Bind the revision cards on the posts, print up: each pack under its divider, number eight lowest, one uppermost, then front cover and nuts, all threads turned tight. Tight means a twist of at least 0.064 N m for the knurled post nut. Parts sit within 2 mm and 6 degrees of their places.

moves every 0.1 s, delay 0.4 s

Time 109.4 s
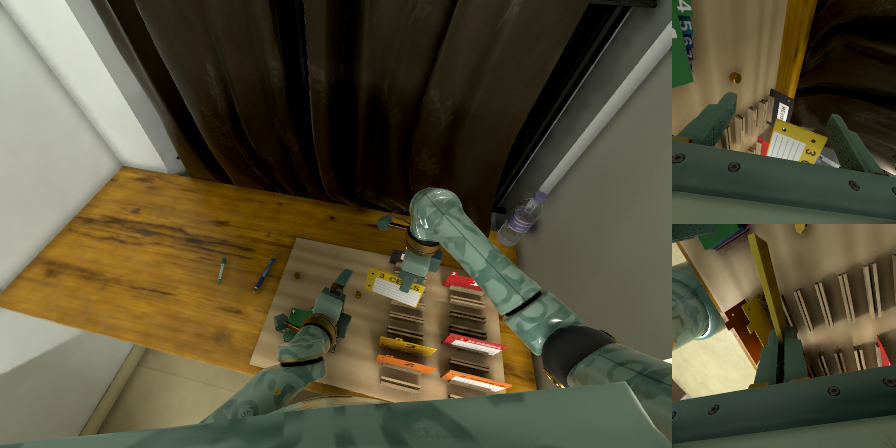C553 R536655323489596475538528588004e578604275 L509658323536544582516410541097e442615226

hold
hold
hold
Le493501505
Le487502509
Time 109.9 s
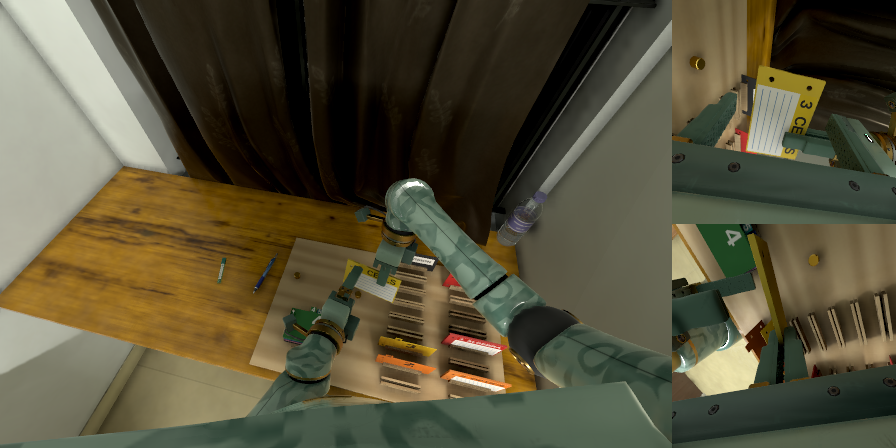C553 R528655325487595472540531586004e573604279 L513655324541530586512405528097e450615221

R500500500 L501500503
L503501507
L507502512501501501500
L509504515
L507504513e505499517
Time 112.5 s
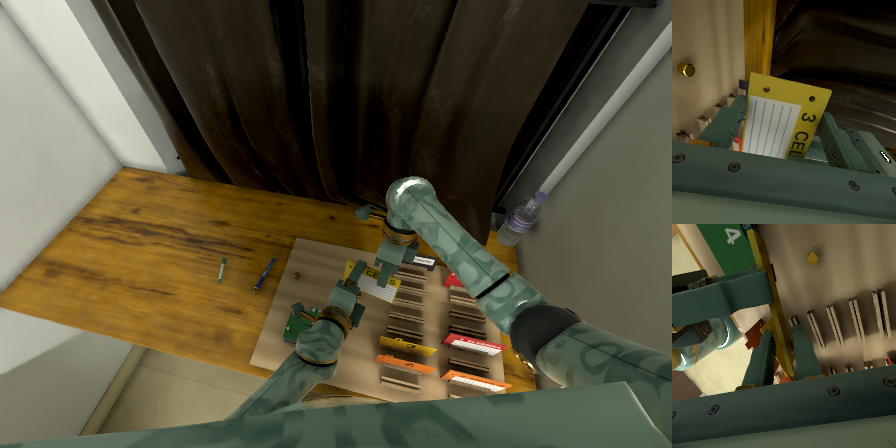C553 R530652325487595472540531587020e576603279 L515657330539534585514406531076e448615232

R523529462511492496500 L484511490481497506500
R522530462511492496500 L484511490482497506500
R522529464511492496500 L484511490482497506500
R518522472509494497500 L484511489481497506500
R512515481506496498500 L484510490481497505500
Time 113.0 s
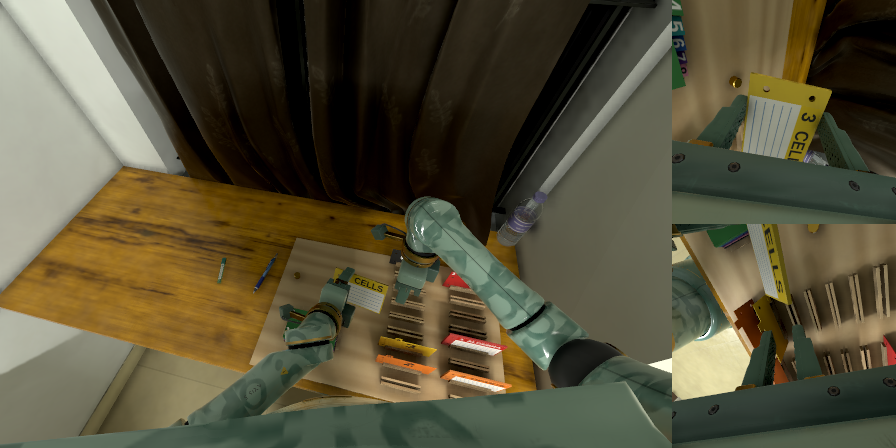C553 R539656315492598482534519592020e585607265 L508663326532559574521420556076e439615236

R506508490 L483510490482497505500
L483510490482497506500
R500500499 L483510489482497507500
L484509489482496507500
L484509488482496506500
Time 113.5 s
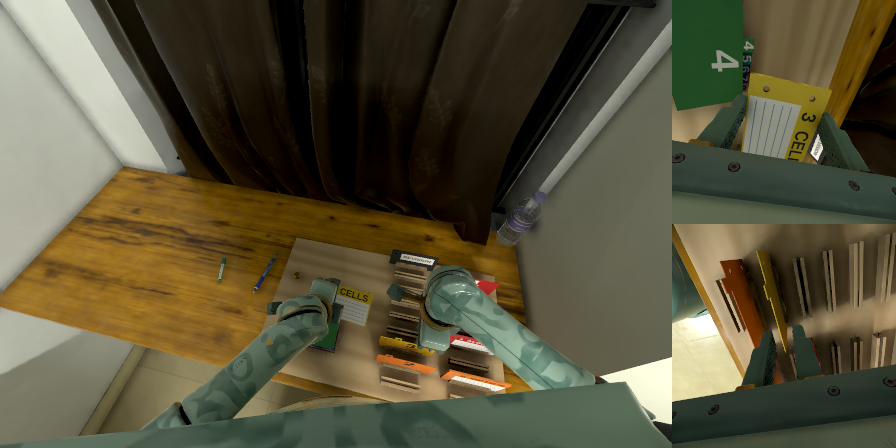C553 R549669298499600500523500597020e598607244 L498669320520586548525448582076e440614241

L483509489482497506500
L485509490484498506500
L488508491487498505500
L492506494491498503500
L496504497
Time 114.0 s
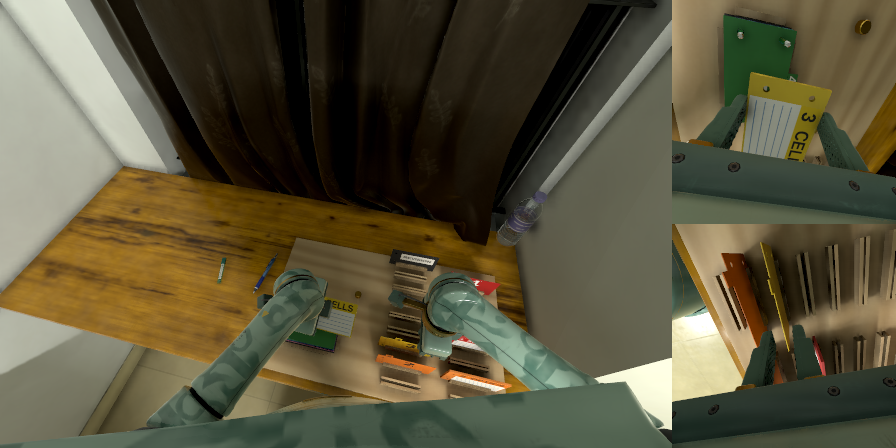C553 R550669297500600500523500597020e598607243 L490675314507598518524481595076e446613245

L499502499
L499501500
hold
hold
R500503500 L496500501
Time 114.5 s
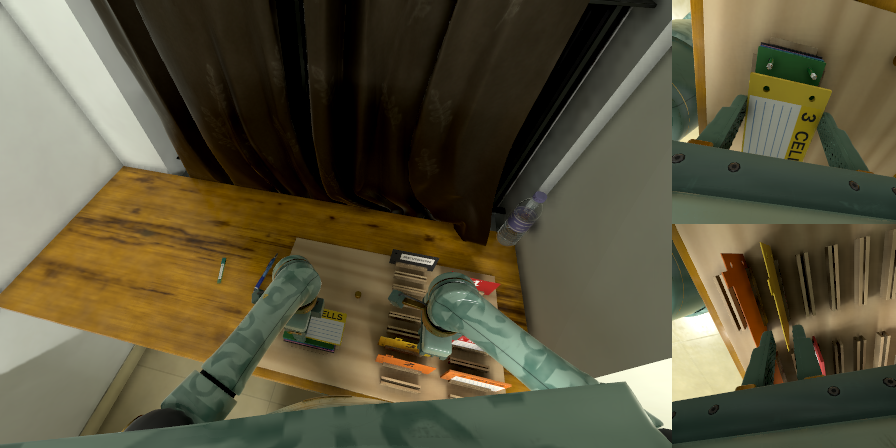C553 R550669297500600500523500597020e598607243 L485678311501600501522499598076e449612248

R500509500 L492500501
R500517500501500499500 L490500502
R500524499 L491501502
R500525499 L495503501
R500522499 L498507500
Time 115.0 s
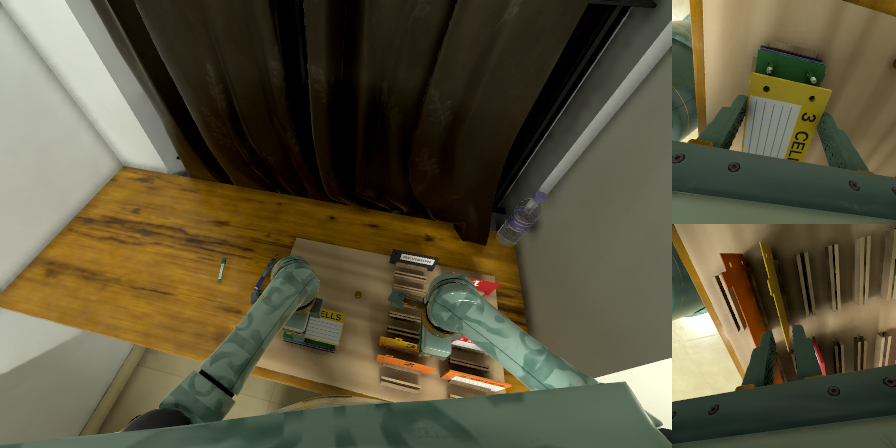C553 R550671297500600500523500597020e597607243 L483678311501600501522499598076e447612248

R500515499 L500511500
R500507500 L500514500
R500502500 L500514499
L500511499
L500506500
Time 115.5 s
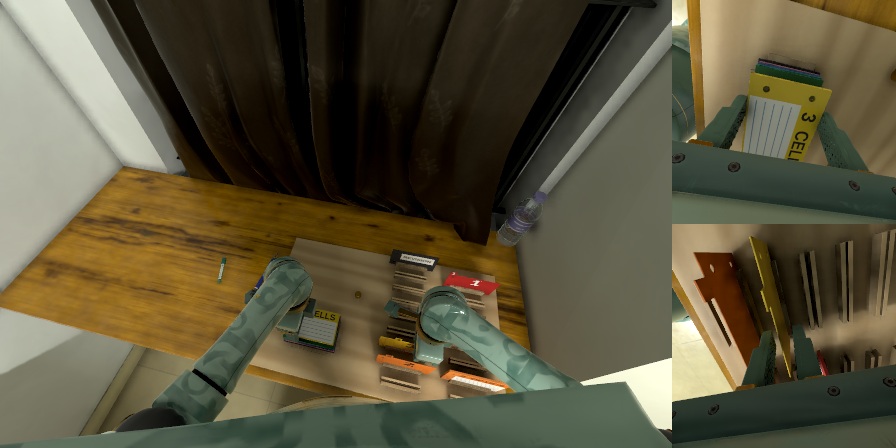C553 R550683297501600500523500597020e595608244 L481682312501600501522499598076e446612249

hold
hold
R500500500500500500480
hold
hold
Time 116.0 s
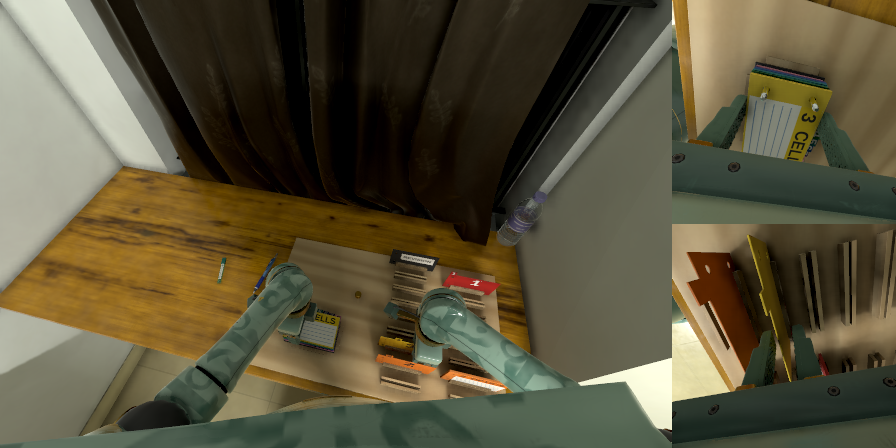C553 R550683297500600500523499597020e595608244 L481686312501600501522499598076e446612251

hold
L500500500500500500516
hold
hold
hold
R500498500 L500499499
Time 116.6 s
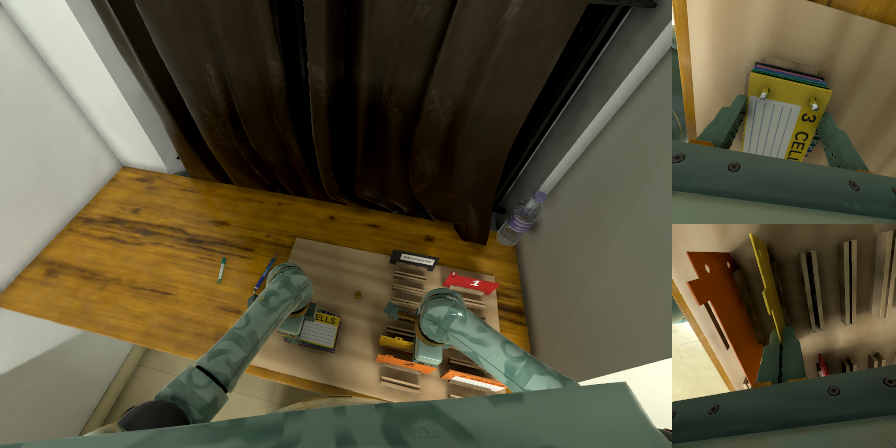C553 R550684297500600500523499597001e595608244 L481686312501600501522499598076e446612251

R500493500 L500496500
R500485500 L501491501502500499500
R500472500 L506486502506501498500
R500460500 L510482503510502497500
R500454500 L514482505514502495500
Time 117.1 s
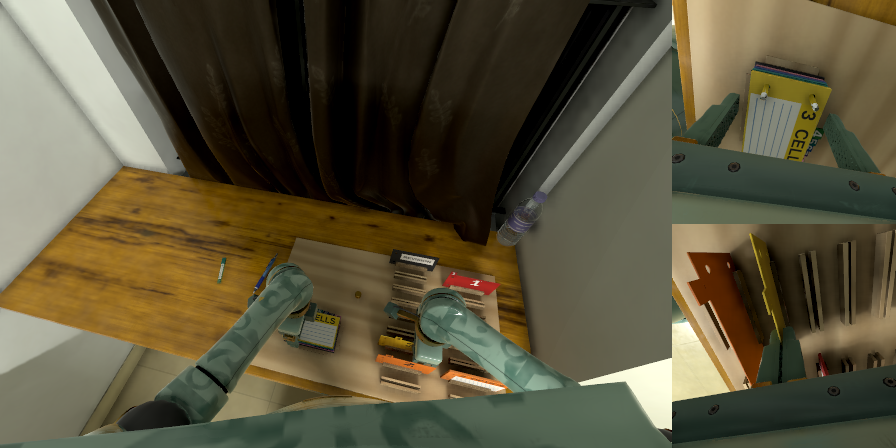C553 R550682297500600500523499597001e595608244 L481686312501600501522499598092e446612250

R499454503499501500500e502499504 L517485506517503494519
R497463510497501501500e495501511 L518486507518503494500
R495475517496502501500 L518486508518503494500
R494487523495503501500 L518486507518503493500
R493495528494504502500 L518485507518503493500
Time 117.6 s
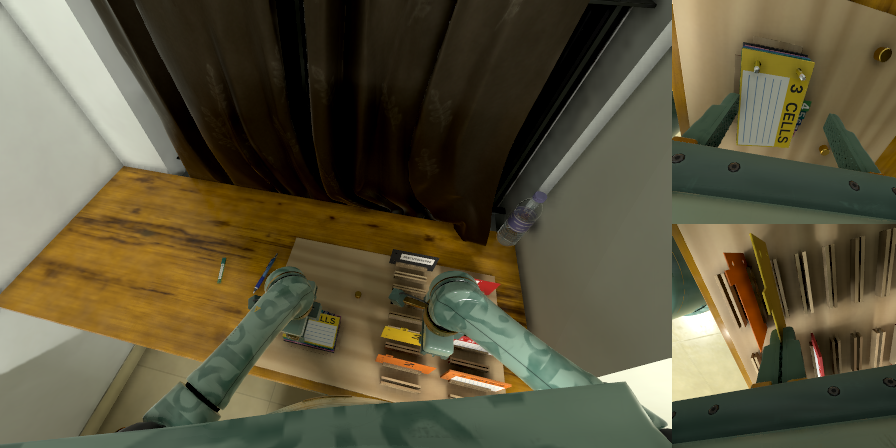C553 R550662298500600500523500597001e598606244 L487677314508597521524478594093e442614243

R492499530494504502500 L518484507518503494500
R492499529494504502500 L518484507518502494500
R492499528494504502500 L518485506518503493500
R490499527494504503500 L518484505518503493500
R486499522495504502500 L517483506518503494500
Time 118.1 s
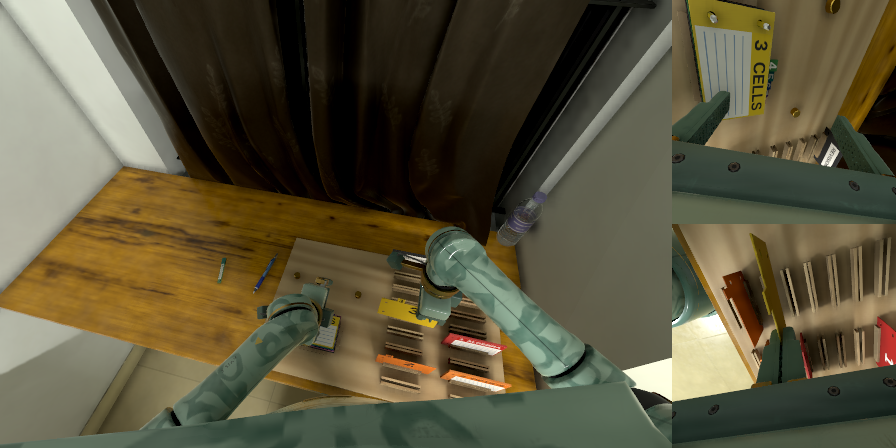C553 R546656310497600491529510595001e592607257 L496670318521584551525445580110e437615236

R482499515495505502500 L517483506518502494500
R477499509495504502500e478499516 L517484505518502494500
R475499506495504502500e477499513 L517483505518503494500
R476499504495504502500e480498512 L516483504518503494500
R480499503495503502500e484498510 L515485503516502494500
